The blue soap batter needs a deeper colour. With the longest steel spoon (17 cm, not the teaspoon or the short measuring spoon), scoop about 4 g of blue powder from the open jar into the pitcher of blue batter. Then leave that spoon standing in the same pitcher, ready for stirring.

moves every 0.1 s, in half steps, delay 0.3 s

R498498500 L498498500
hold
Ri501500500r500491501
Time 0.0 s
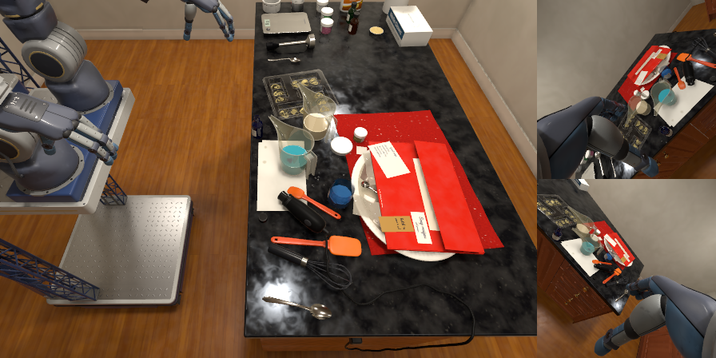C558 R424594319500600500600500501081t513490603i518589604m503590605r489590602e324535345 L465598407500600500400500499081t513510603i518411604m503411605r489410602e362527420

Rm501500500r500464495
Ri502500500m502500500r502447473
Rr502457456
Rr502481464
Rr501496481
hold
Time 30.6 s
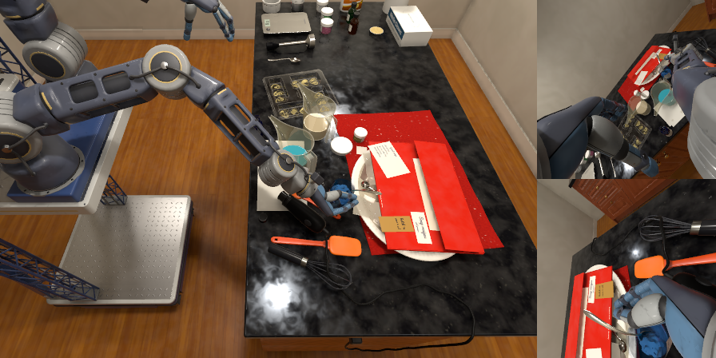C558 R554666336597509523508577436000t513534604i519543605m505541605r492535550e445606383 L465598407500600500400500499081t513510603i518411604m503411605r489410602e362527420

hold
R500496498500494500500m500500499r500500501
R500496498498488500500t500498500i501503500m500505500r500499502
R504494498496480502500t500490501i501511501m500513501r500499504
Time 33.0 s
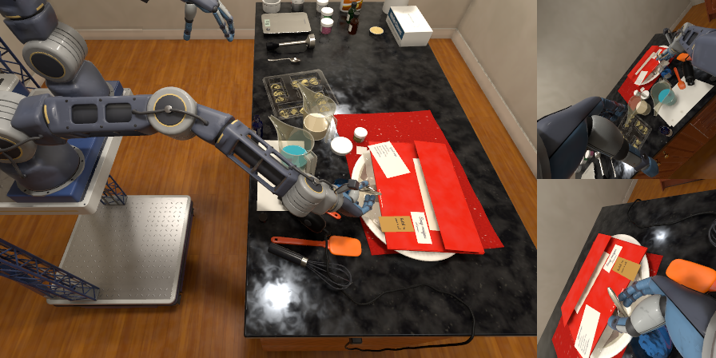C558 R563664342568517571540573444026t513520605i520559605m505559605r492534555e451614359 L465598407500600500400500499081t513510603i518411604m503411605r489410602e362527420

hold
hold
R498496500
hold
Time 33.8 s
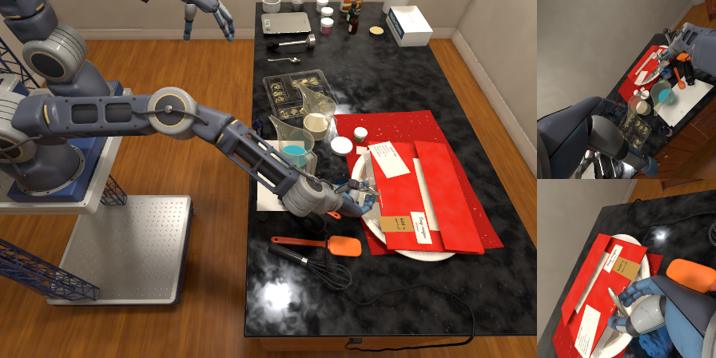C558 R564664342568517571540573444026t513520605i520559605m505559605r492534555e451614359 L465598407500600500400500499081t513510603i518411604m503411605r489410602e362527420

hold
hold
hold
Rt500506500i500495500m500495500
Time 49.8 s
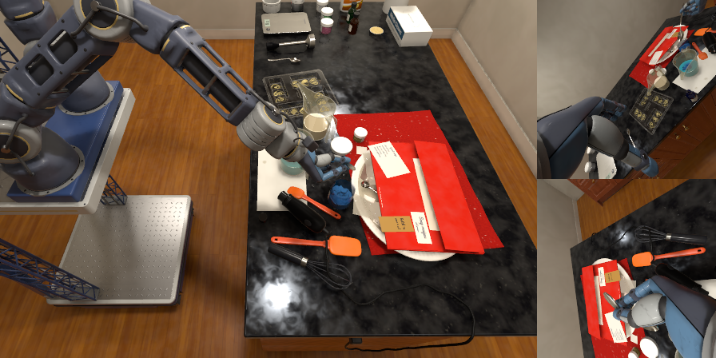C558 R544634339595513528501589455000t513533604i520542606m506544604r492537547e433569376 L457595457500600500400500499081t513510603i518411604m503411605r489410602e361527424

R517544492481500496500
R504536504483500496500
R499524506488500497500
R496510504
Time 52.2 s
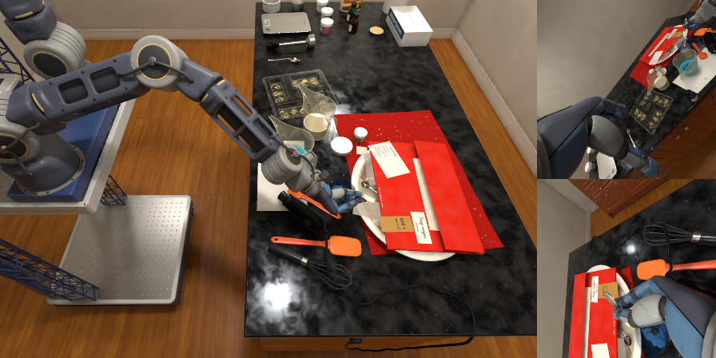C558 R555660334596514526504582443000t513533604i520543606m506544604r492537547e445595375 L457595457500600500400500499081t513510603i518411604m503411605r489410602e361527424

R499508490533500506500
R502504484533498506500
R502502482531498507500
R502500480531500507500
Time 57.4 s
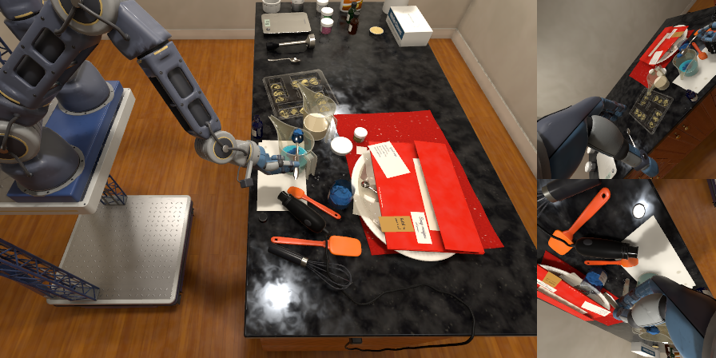C558 R517653355600504506494596526000t513533604i520543606m506544604r492537547e429561372 L457595457500600500400500499081t513510603i518411604m503411605r489410602e361527424

R501486510462500504500
R499486510464498504500
R499484510464498502500
R502486514464500500500
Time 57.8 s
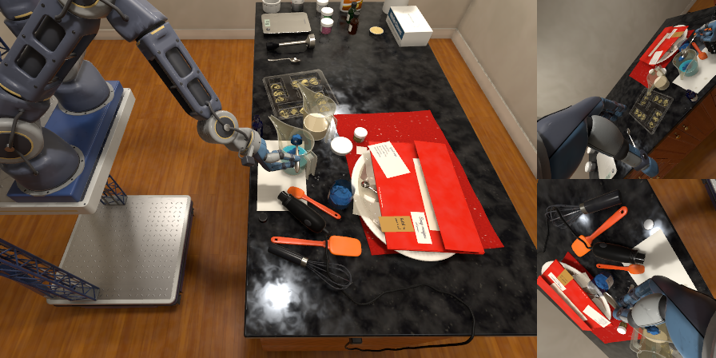C558 R517650357600508506492600498000t513533604i520543606m506544604r492537547e424561383 L457595457500600500400500499081t513510603i518411604m503411605r489410602e361527424

R502488518464500502500
R500490520464498502500
R500490522464498500500
R503492524464498502500
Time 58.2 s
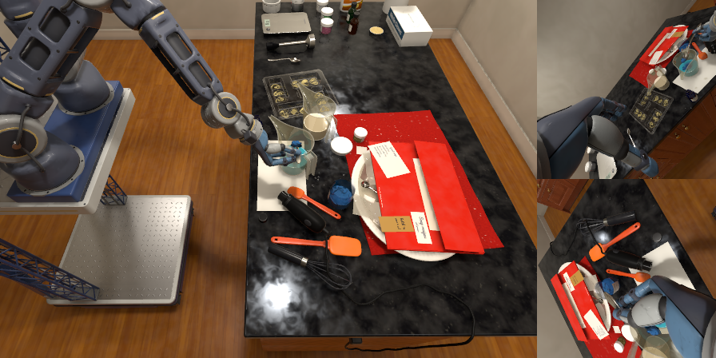C558 R518648359599512504490595471000t513533604i520543606m506544604r492537547e420564395 L457595457500600500400500499081t513510603i518411604m503411605r489410602e361527424

R505492524464496506500
R511496525467494510500
R517502528467492514500
R522504532470492517500
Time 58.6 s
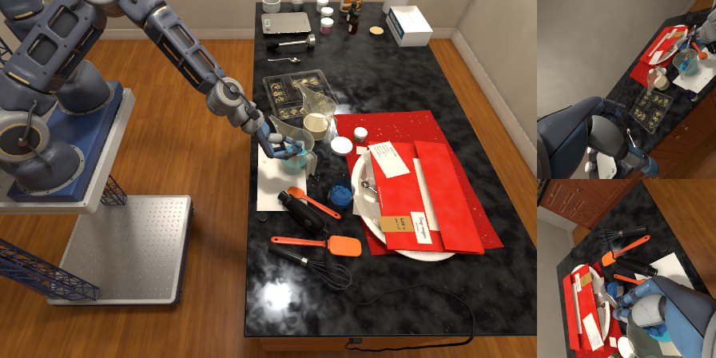C558 R518647364599514503489585449000t513533604i520543606m506544604r492537547e416572409 L457595457500600500400500499081t513510603i518411604m503411605r489410602e361527424

R522504532470492519500
R523504530470492519500
R521508530472492519500
R519514530476492517500
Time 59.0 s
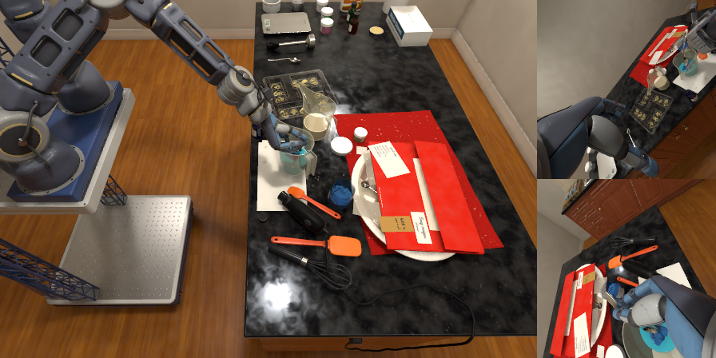C558 R523647371596527503484566427000t513533604i520543606m506544604r492537547e416574409 L457595457500600500400500499081t513510603i518411604m503411605r489410602e361527424

R515520529479492514500
R511524523483494510500
R508526519489496507500
R505526511492498505500
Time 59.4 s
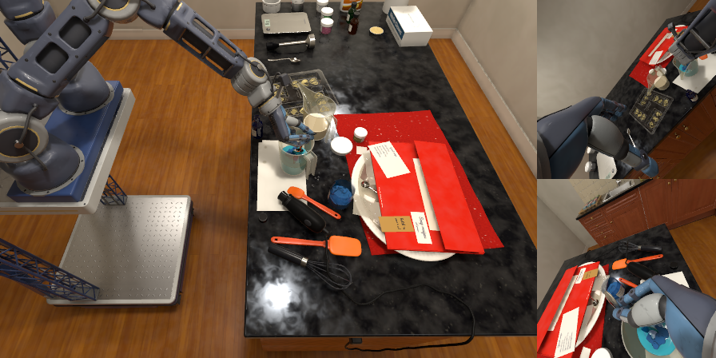C558 R528651378591541502481547414000t513533604i520543606m506544604r492537547e422575404 L457595457500600500400500499081t513510603i518411604m503411605r489410602e361527424

R500520504
R498512502
R498506500500500500500
R498504498
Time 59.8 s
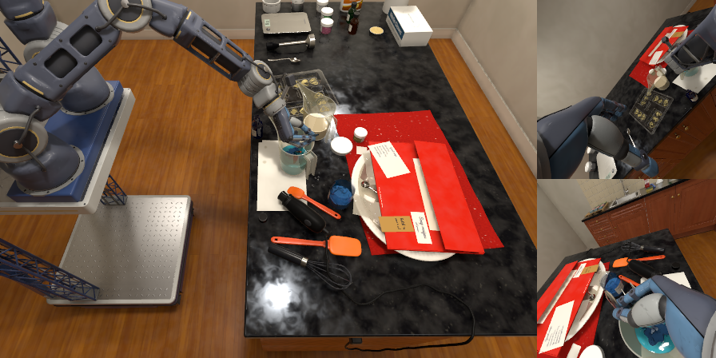C558 R529657381589545501481539410000t513533604i520543606m506544604r492537547e425581405 L457595457500600500400500499081t513510603i518411604m503411605r489410602e361527424

R498500498
hold
hold
hold
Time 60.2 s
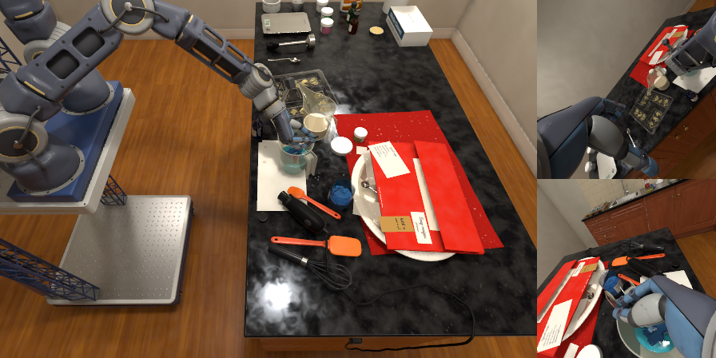C558 R529659381589546501481539410000t513533604i520543606m506544604r492537547e425583405 L457595457500600500400500499081t513510603i518411604m503411605r489410602e361527424

hold
hold
hold
hold
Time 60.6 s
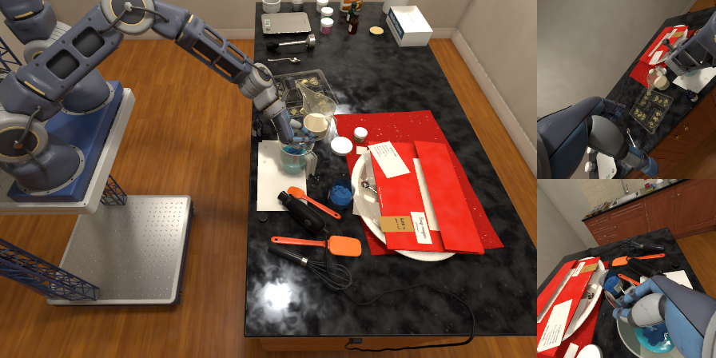C558 R529659381589546501481539410000t513533604i520543606m506544604r492537547e425582405 L457595457500600500400500499081t513510603i518411604m503411605r489410602e361527424

hold
hold
hold
hold
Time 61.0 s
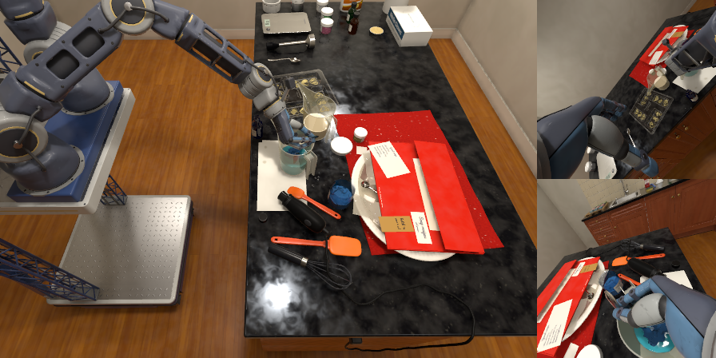C558 R529659381589545501481539410000t513533604i520543606m506544604r492537547e425582405 L457595457500600500400500499081t513510603i518411604m503411605r489410602e361527424

hold
Rt502508497i499498499m499496498
Rt501503499i500499500m500499499
Rt500499500i500501500m500501500
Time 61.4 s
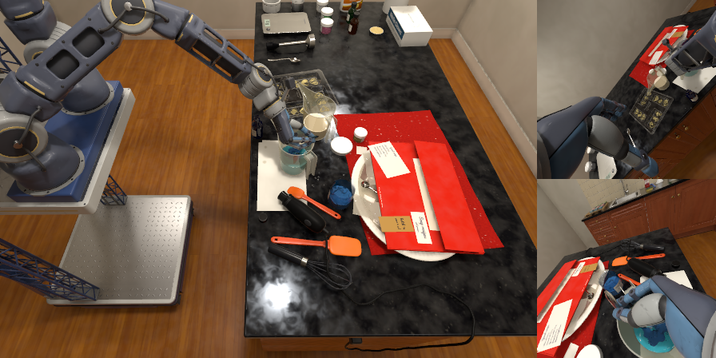C558 R529659381589545501481539410000t513533604i520543606m506544604r492537547e425582405 L457595457500600500400500499081t513510603i518411604m503411605r489410602e361527424

Rt500497500i500504501m500503500
Rt500495500i500508501m500505500
Rt500489499i500517500m500512500r500499504
Rt500492500i500513500m500509501r500497505
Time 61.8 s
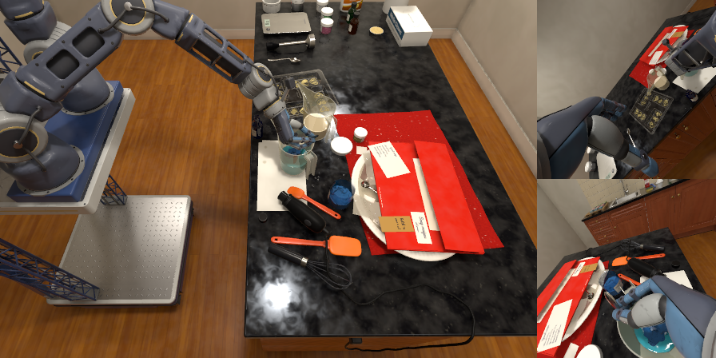C558 R529659381589545501481539410000t513532605i520543606m506545604r492537547e425582405 L457595457500600500400500499081t513510603i518411604m503411605r489410602e361527424

Rt500495500i500510499r500498505
Rt500499500i500502499r500499504
Rr500500504
Ri500498499
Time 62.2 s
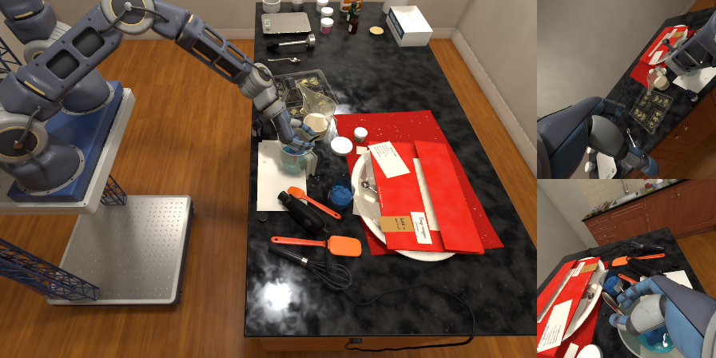C558 R529659381589546501481539410021t513523604i520556606m506555605r492534551e425582405 L457595457500600500400500499081t513510603i518411604m503411605r489410602e361527424

hold
hold
R494494499
R490490499
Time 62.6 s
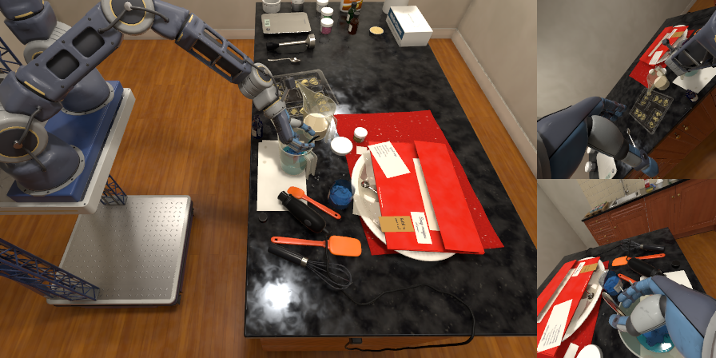C558 R529659381589546501481539410021t513522604i520556605m506556605r492534555e425582405 L457595457500600500400500499081t513510603i518411604m503411605r489410602e361527424

R484482500
R480474500
R474466499
R470458499
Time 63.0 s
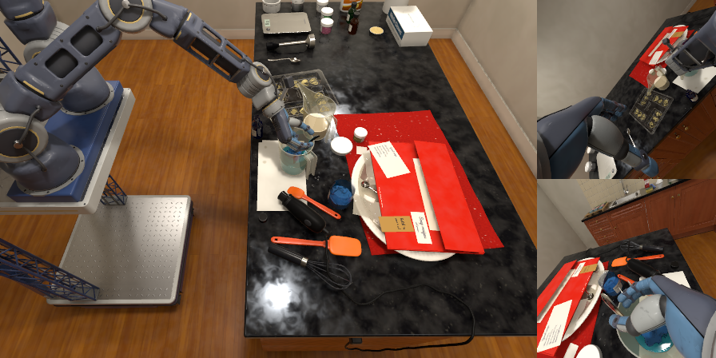C558 R529658381589546501481539410021t513522604i520556605m506556605r492534555e425581406 L457595457500600500400500499081t513510603i518411604m503411605r489410602e361527424

R464444500e464454502
R460434500
R458432499502500500500e461434478
R457436497508500501500e464430464
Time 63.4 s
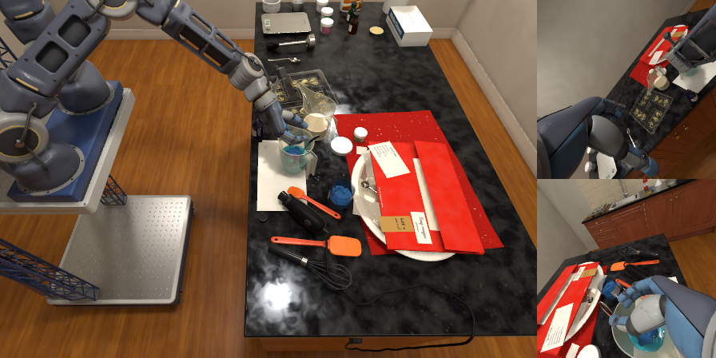C558 R524651381589545501481539410021t513522604i520556605m506556605r492534555e420574406 L457595457500600500400500499081t513510603i518411604m503411605r489410602e361527424

R458448499518500500500e463434460
R458458499524500499500e463438458
R457464497530500501500e465442452
R459468496532500501500e466444445
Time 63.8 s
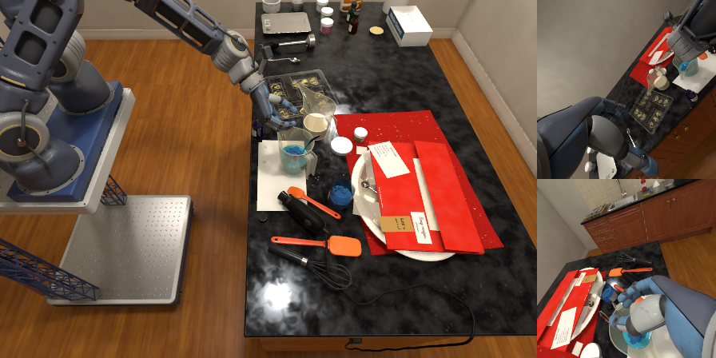C558 R514636381589546503481543412021t513522604i520556605m506556605r492534555e411561402 L457595457500600500400500499081t513510603i518411604m503411605r489410602e361527424

R459470496532500501500e467448441
R461472496530500501500e471454437
R470478497524500501500
R480484498516500500500
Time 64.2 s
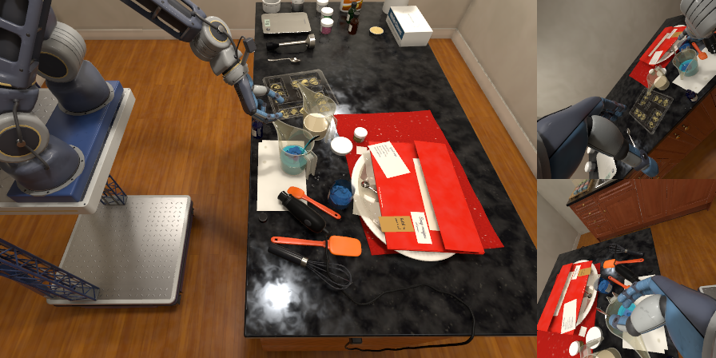C558 R505629381589544513481562423021t513522604i520556605m506556605r492534555e403548392 L457595457500600500400500499081t513510603i518411604m503411605r489410602e361527424

R490490499
R496496498502500500500
hold
hold
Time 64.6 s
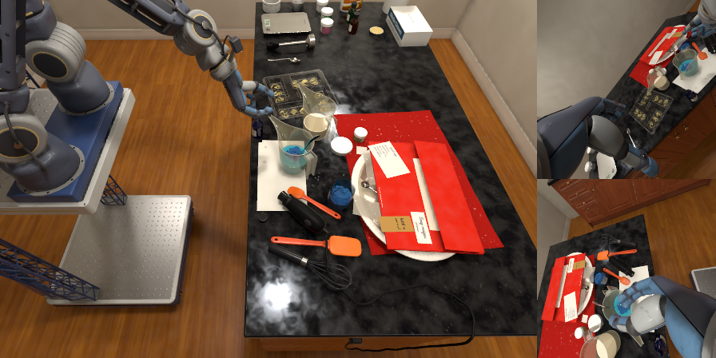C558 R500624381589541520481573434021t513522604i520556605m506556605r492534555e397540382 L457595457500600500400500499081t513510603i518411604m503411605r489410602e361527424

hold
hold
hold
hold
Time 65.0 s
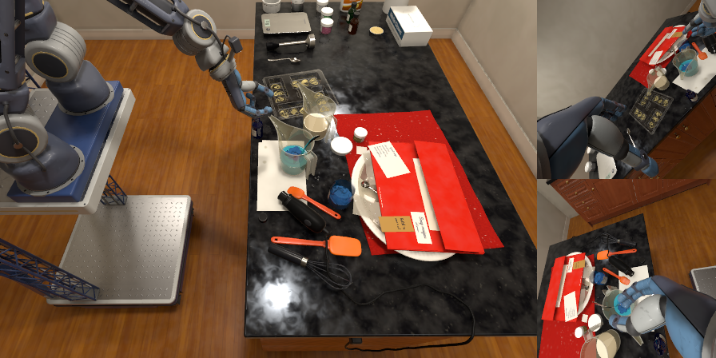C558 R500624381589541520481573435021t513522604i520556605m506556605r492534555e397540381 L457595457500600500400500499081t513510603i518411604m503411605r489410602e361527424

hold
hold
hold
hold
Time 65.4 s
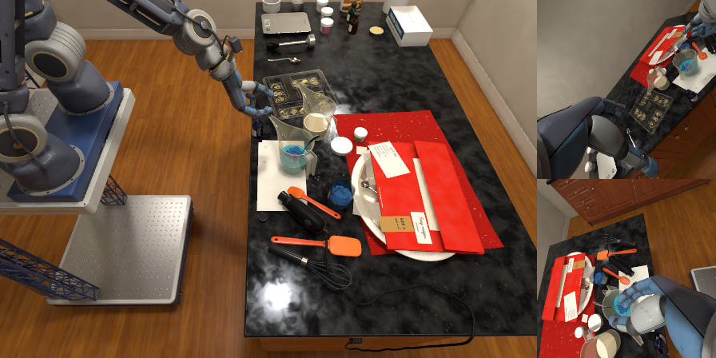C558 R500624381589541520481573434021t513522604i520556605m506556605r492534555e397540381 L457595457500600500400500499081t513510603i518411604m503411605r489410602e361527424

hold
hold
hold
hold
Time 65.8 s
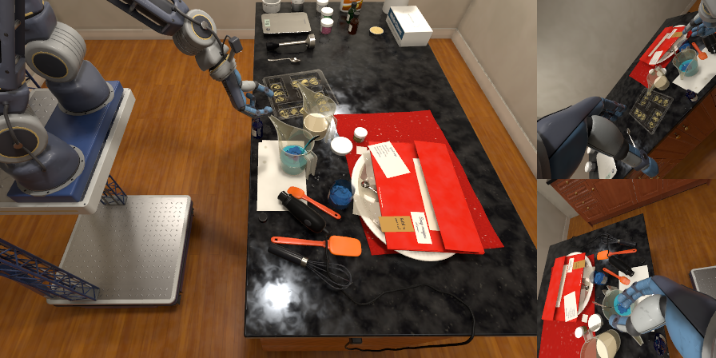C558 R500624381589541520481573434021t513522604i520556605m506556605r492534555e397540381 L457595457500600500400500499081t513510603i518411604m503411605r489410602e361527424

hold
hold
hold
